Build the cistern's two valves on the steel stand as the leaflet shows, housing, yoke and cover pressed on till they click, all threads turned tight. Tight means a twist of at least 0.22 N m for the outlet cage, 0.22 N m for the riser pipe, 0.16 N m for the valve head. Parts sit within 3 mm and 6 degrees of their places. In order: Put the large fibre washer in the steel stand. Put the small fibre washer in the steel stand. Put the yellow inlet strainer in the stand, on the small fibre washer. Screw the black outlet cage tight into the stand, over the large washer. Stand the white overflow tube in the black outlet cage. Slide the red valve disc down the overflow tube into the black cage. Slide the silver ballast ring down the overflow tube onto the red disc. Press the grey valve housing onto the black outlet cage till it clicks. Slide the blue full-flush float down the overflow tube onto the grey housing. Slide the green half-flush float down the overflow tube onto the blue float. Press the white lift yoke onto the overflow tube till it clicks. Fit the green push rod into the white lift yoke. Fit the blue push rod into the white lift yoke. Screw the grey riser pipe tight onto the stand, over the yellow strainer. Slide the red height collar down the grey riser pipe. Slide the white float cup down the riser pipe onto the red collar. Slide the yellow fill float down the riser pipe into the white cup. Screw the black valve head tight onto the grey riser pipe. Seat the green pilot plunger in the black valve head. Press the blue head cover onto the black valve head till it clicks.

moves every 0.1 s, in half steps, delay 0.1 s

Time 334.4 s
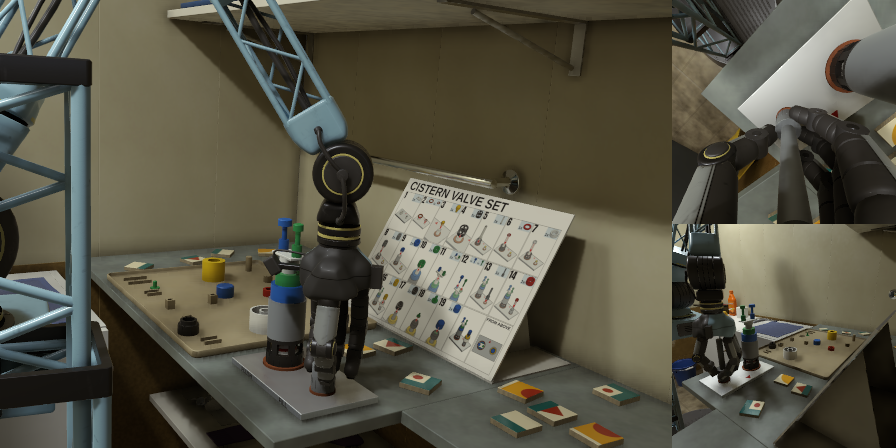C511 R505599489500600500520500598024t500481674i530515677m500527679r470508674e432440486

hold
Ri500495498
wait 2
Rt500509497i500498499m500488497
R500498500500504500500t500501500i500499500m500499500
Rt500499500i500501500m500501500
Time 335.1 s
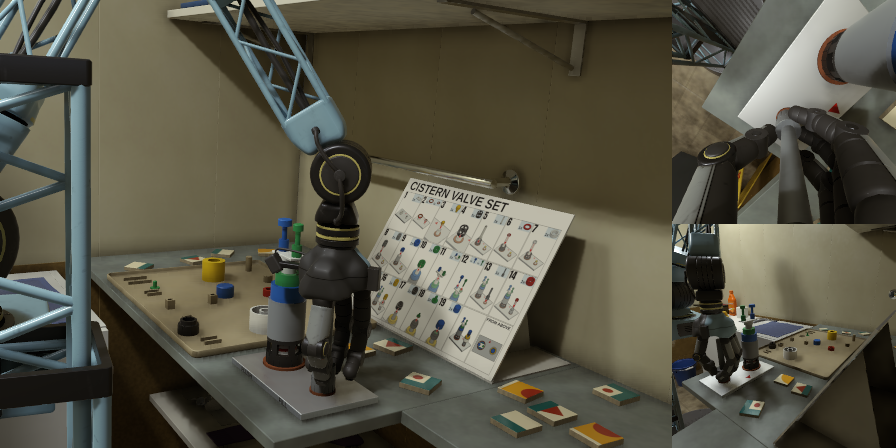C511 R504599488500600500534500594024t500480675i530514676m500527679r470508674e431440487

Rr500501500
Rt500500499i500502500m500500499r500502500
Rt500499499m500501500r500503500
Rt500496500i500506500m500504500r500505501
Rt500490500i500515501m500507499r500515502
Rt500487501i500522501m500509499r500519503
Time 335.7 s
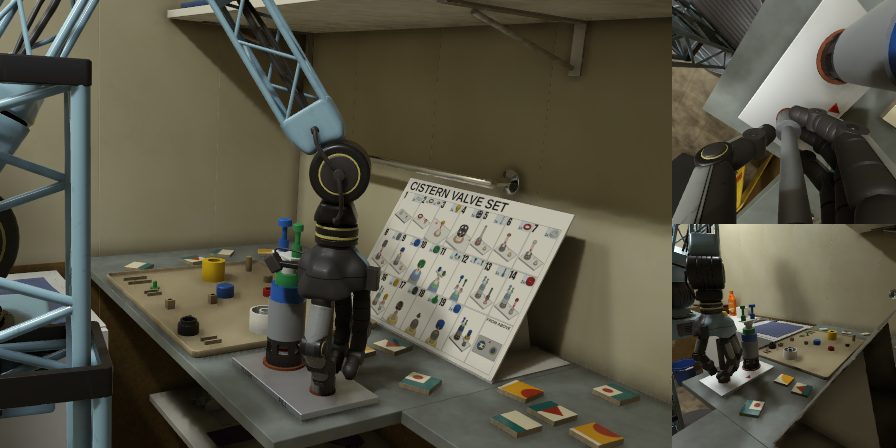C511 R504599488500600500536500593030t500477675i530515676m500530679r470510674e431440487

Rt500491501i500518501m500504499r500517503
R500500500i500507501m500500499
Ri500499500m500497500r500505501
Ri500497500m500496500
Ri500498500
